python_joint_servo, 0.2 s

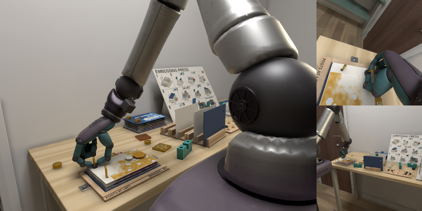R joints 22 37 20 113 50 34 -115, 464 78 26, -6 3 -100, 39 92 1, 4, tips 18 33 107, 19 59 108, 6 43 68, -10 41 61, -22 40 55. Torso joints 627. Base. Camera -23 296 298, 71 -67 -21, -69 -72 -3
arm.servo_j([0.388, 0.643, 0.345, 1.973, 0.867, 0.594, -2.011])
arm.gripper.move(0.004)
arm.move_thumb(0.018, 0.033, 0.107)
arm.move_index(0.019, 0.059, 0.108)
arm.move_middle(0.006, 0.043, 0.068)
arm.move_ring(-0.010, 0.041, 0.061)
arm.move_little(-0.022, 0.040, 0.055)
torso.move(0.627)
base.move(0.000, 0.000, 0.000)

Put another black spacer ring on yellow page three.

arm.servo_j([0.386, 0.643, 0.344, 1.970, 0.865, 0.595, -2.007])
arm.gripper.move(0.006)
arm.move_thumb(0.018, 0.031, 0.107)
arm.move_index(0.019, 0.061, 0.108)
arm.move_middle(0.006, 0.043, 0.069)
arm.move_little(-0.021, 0.040, 0.055)
